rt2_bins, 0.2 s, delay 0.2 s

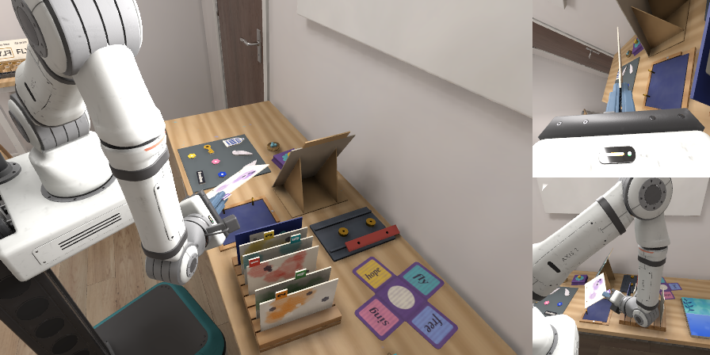R 272 -249 176, 82 52 -23, 12 -54 -83, 2. Base. Camera -20 -722 669, 53 58 -62, 73 -69 -2

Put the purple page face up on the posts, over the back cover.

0 130 135 114 149 137 104 254 128 128 128
